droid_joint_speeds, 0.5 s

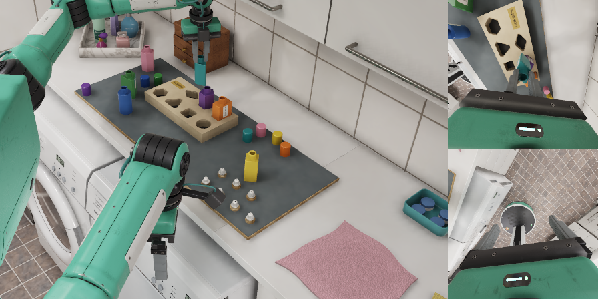R joints 112 45 -89 117 -69 98 -106, 470 -171 306, 0 0 -100, 0 -100 0, 110. L joints 122 86 -114 85 -88 98 -75, 483 676 208, -1 0 -100, 96 28 -1, 21. Torso joints 689. Base. Camera 572 -866 1101, 0 78 -63, 100 3 3

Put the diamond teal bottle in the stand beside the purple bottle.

[0.00, 0.00, 0.00, 0.00, 0.00, 0.00, 0.00, 0.00, -0.16, 0.13, -0.04, -0.05, -0.04, -0.20, 0.00, 1.00, 0.000, 0.000, 0.000, 0.000]
